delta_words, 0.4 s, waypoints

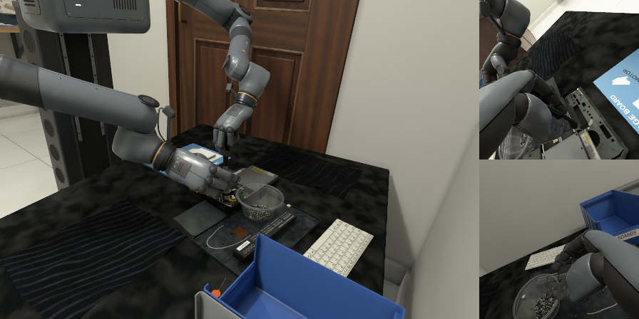R -1 325 571, 72 50 48, 56 -1 -83, 9, tips 17 29 123, 25 64 125, 6 44 75, -13 40 67. L -16 347 777, 2 100 2, 59 -3 81, 8, tips 17 -34 123, 25 -58 124, 6 -59 124, -14 -43 56. Base. Camera 960, 3 44 90, 100 -7 0

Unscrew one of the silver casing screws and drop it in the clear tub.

R right 0 close 1t500500500i500500500m500499500r500501500 L right 3 down 1 tipnear 1 ccw 44 tipright 1 close 8t505463481i498521490m500518489r500500500 B500500500
